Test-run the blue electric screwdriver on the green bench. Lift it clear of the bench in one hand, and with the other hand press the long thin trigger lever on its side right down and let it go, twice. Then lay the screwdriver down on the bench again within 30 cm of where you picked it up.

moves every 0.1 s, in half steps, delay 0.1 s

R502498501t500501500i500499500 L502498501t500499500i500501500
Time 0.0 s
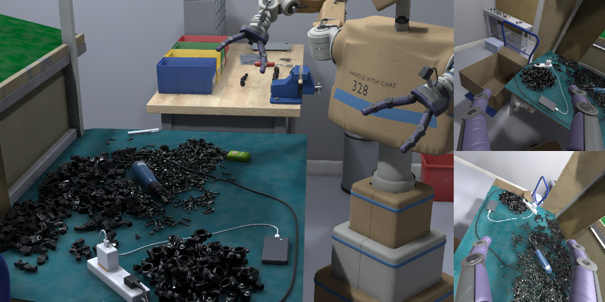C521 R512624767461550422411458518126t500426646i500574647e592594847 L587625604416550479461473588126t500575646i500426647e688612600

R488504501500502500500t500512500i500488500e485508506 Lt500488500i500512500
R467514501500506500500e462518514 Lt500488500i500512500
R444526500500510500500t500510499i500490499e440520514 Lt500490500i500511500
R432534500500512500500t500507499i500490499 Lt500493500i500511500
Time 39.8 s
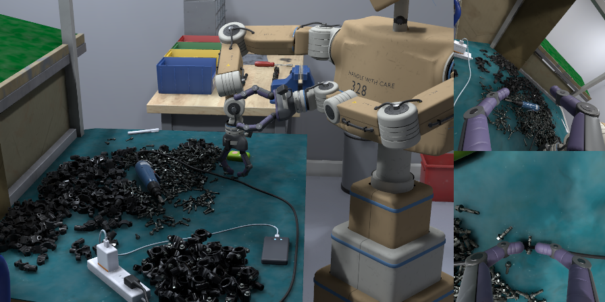C521 R507719762501600500577500436016t500484630i500516631e509617805 L510643696402518508493430571070t500544646i500457646e602632633

R504504499
hold
hold
hold
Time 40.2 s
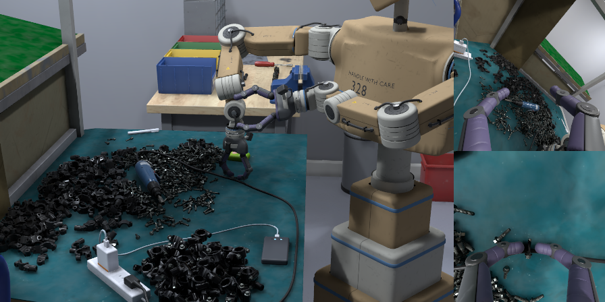C521 R507721762500600500577500436016t500484630i500516631e508618804 L510643696402518508493430571070t500544646i500457646e602632633

Rt500502500i500497500
Rt500505500i500495500
Ri500495500
Rt500504500i500495500
Rt500503500i500495500
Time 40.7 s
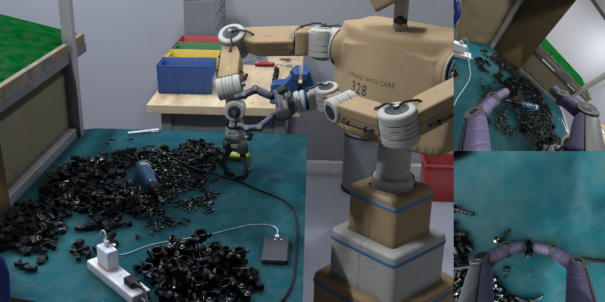C521 R507721762500600500577500436007t500488630i500512631e509618805 L510643696402518508493430571070t500544646i500457646e602632633

Rt500503500i500495500
Rt500504500i500494500
Rt500499500i500499499
Rt500501498i500496497
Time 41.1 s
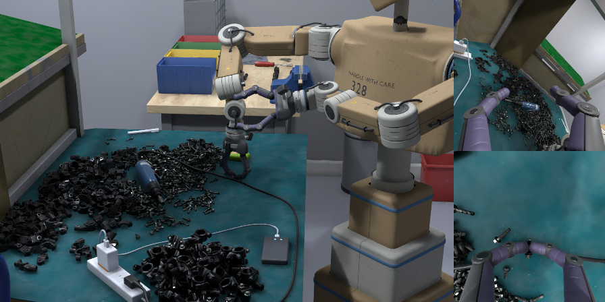C521 R507720761500600500577500436000t500491631i500508632e509618805 L510643696402518508493430571070t500544646i500457646e602632633

Rt500502498i500495496
Rt500503498
hold
Ri500497498
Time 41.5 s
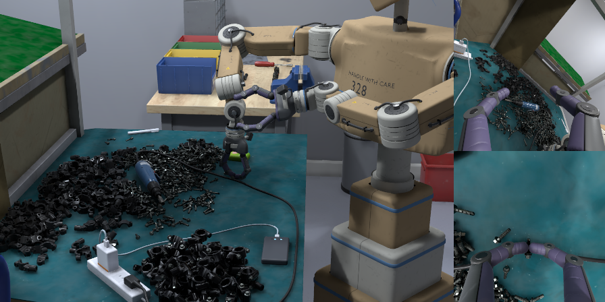C521 R507721762500600500577500436000t500490630i500507631e509618805 L510643696402518508493430571070t500544646i500457646e602632633

Rt500502499i500497499
hold
hold
R502492501
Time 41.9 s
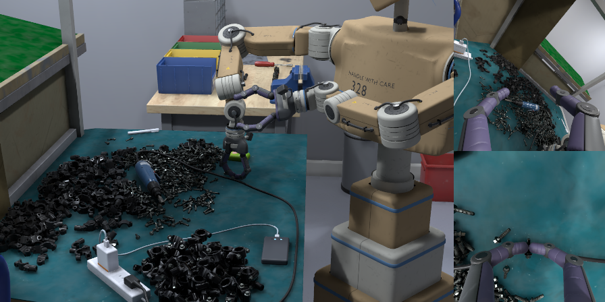C521 R507721762500600500577500436000t500490630i500507631e509618805 L510643696402518508493430571070t500544646i500457646e602632633

R502484501
R502480499
R502478499
R502478499
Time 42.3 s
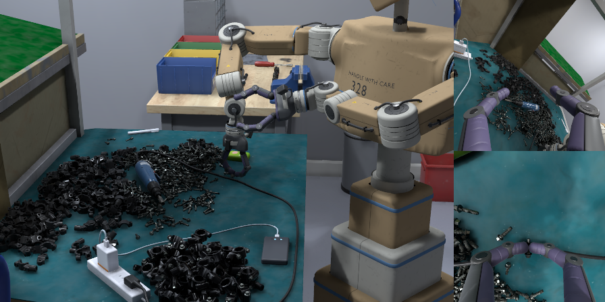C521 R507718762500600500577500436000t500490630i500507631e509617805 L510643696402518508493430571070t500544646i500457646e602632633

R502480499
R504486499
hold
hold
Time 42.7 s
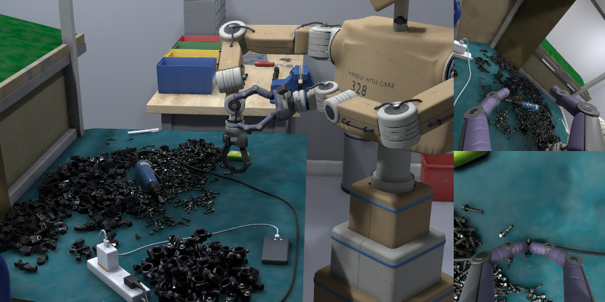C521 R507715762500600500577500436000t500490630i500507631e509616806 L510643696402518508493430571070t500544646i500457646e602632633

R502496499500474500500
R502496499500442500500
R502498499500416500500
R502498499500398500500e497492495
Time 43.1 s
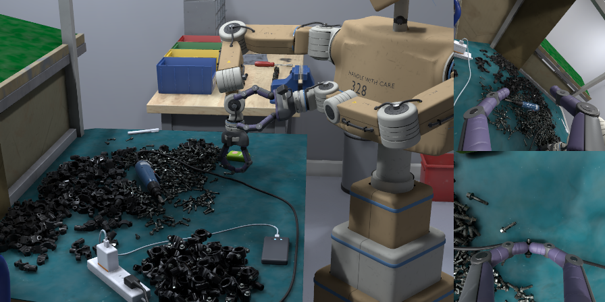C521 R507715762500600500591500458000t500490630i500507631e509616806 L510643696402518508493430571070t500544646i500457646e602632633

R504496499498390501500t500503499i500496498
R504496499499388502500
R502496501501388502500t500503498i500495497
R502498501500388500500t500504498i500494497
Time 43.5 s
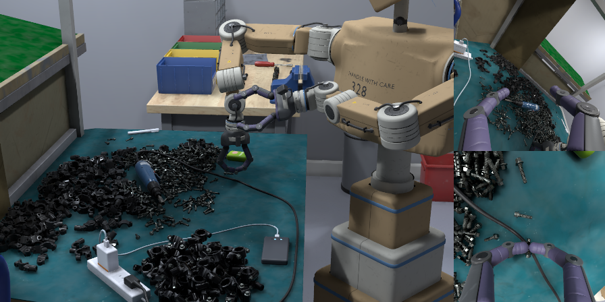C521 R507715762500600500594500534000t500491630i500507631e509615806 L510643696402518508493430571070t500544646i500457646e602633633

R502496499500388500500
R502496499500388500500
R502496499501390502500
R501498498501398502500
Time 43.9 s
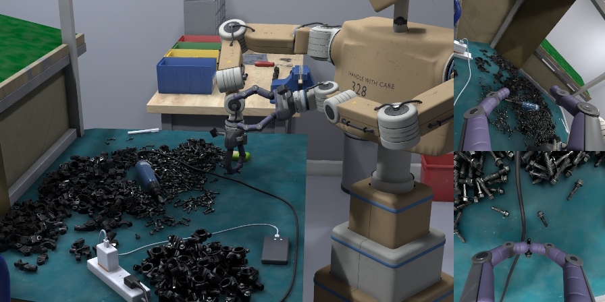C521 R507715762500600500541500591000t500491630i500507631e509615806 L510643696402518508493430571070t500544646i500457646e602633633

R493496483500434500500
R481494468
R475498459t500503498i500495497
R478506463t500502498i500496498
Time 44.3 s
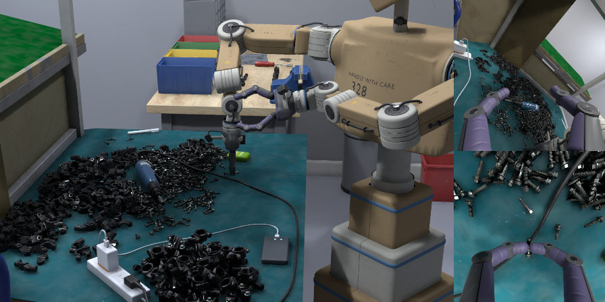C521 R504715757500600500504500600000t500491630i500507631e507614802 L510643696402518508493430571070t500544646i500457646e602633633

R488514476
R495518491
R502518499
R502514499
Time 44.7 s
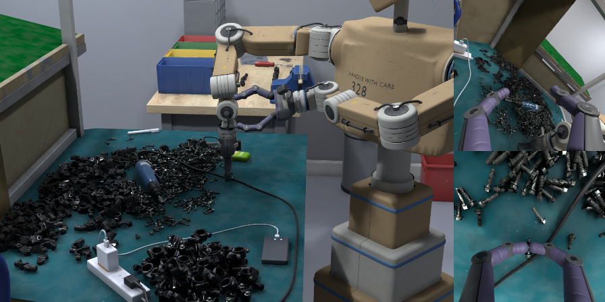C521 R501719753501600500504500600000t500490630i500507631e506616796 L510643696402518508493430571070t500544646i500457646e602633633

R502508499
R502504499
hold
hold
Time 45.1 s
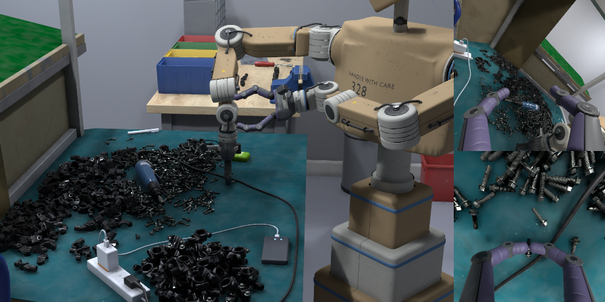C521 R501721753500600500504500600000t500490630i500507631e506617795 L510643696402518508493430571070t500544646i500457646e602633633

hold
hold
Rt500501499i500498498
Rt500501500i500499500
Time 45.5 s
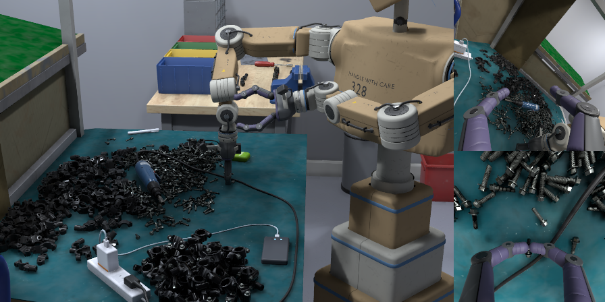C521 R501721753500600500504500600000t500490630i500507631e506617795 L510643696402518508493430571070t500544646i500457646e602633633

Rt500498500i500502500
Rt500496500i500504500
Rt500493500i500509500
Rt500496500i500507500
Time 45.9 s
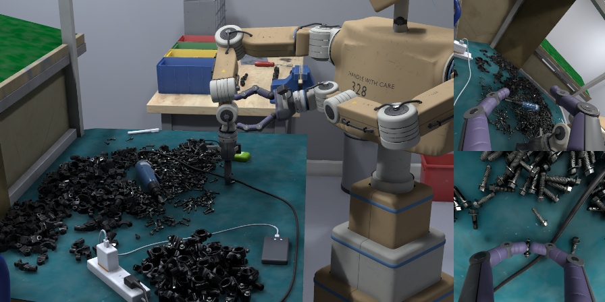C521 R501721753500600500504500600005t500487630i500510631e506617795 L510643696402518508493430571070t500544646i500457646e602633633

hold
hold
hold
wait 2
R502490499
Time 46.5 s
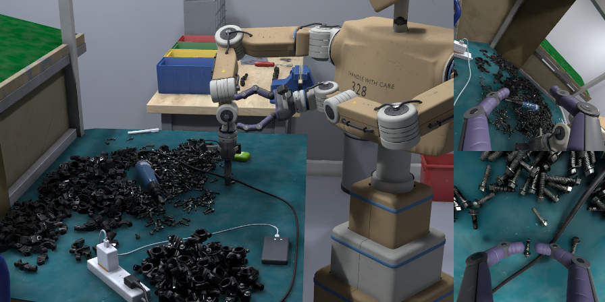C521 R501721753500600500504500600014t500484630i500515631e506617795 L510643696402518508493430571070t500544646i500457646e602633633

R502482499
R504470499
R504462501
R504448501
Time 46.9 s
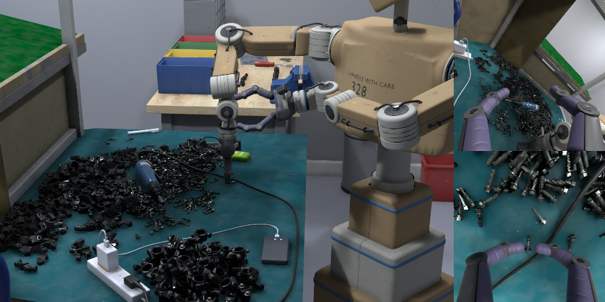C521 R501717753500600500504500600014t500484630i500515631e506616796 L510643696402518508493430571070t500544646i500457646e602633633

R502450501500498500500
R502468499
hold
hold
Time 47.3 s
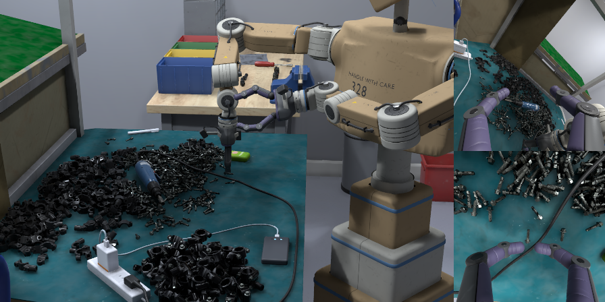C521 R502710753500600500503500600014t500484630i500515631e507612799 L510643696402518508493430571070t500544646i500457646e602633633

R502496499
R502490501t500491500i500508499
R501474502t500482502i500518501
R497456505i500516501
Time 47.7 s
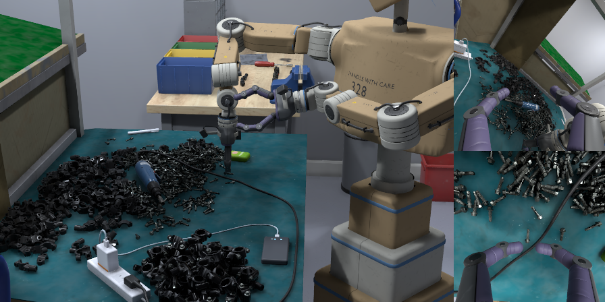C521 R501709754500600500503500600023t500479630i500519631e507612799 L510643696402518508493430571070t500544646i500457646e602633633

R496442507e506472515
R496436509t500497500e507468512
R496434509e508466514
R496434507
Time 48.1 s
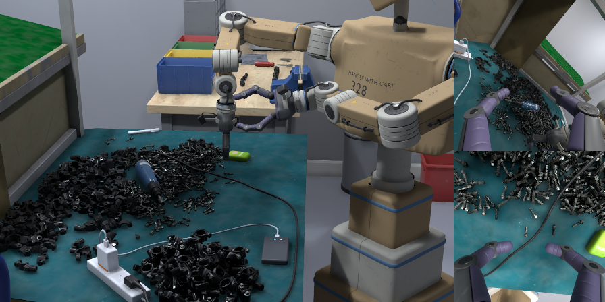C521 R500697755500600499503501600049t500466632i500532632e508607803 L510643696402518508493430571070t500544646i500457646e602632633

R496436507
R498442507e507468504
R498450507e507468504
R499462504e506474498
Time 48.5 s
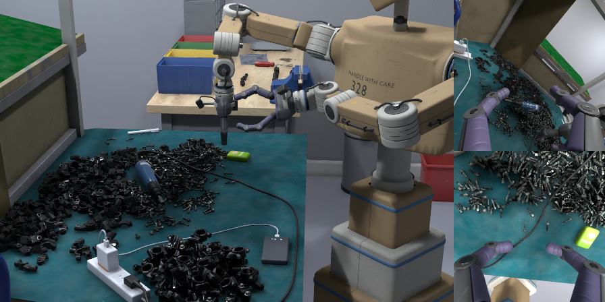C521 R499685757500600499503501600049t500466632i500533632e510601806 L510643696402518508493430571070t500544646i500457646e602632633

Re502488499
R502492501
hold
hold
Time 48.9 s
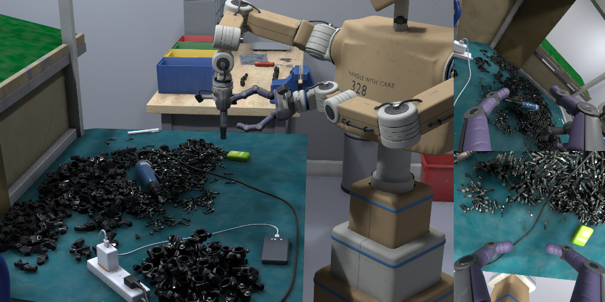C521 R498682757500600500503500600049t500466632i500533632e511597806 L510643696402518508493430571070t500544646i500457646e602632633

hold
hold
hold
hold
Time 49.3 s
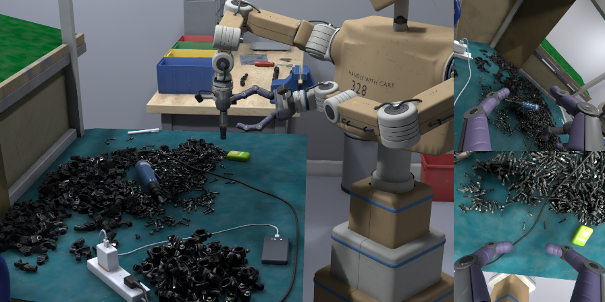C521 R498682757500600500503500600049t500466632i500533632e511597806 L510643696402518508493430571070t500544646i500457646e602632633

hold
hold
hold
hold
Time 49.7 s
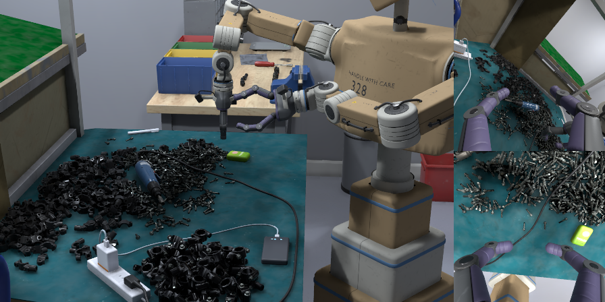C521 R498682757500600500503500600049t500466632i500533632e511597806 L510643696402518508493430571070t500544646i500457646e602632633

done
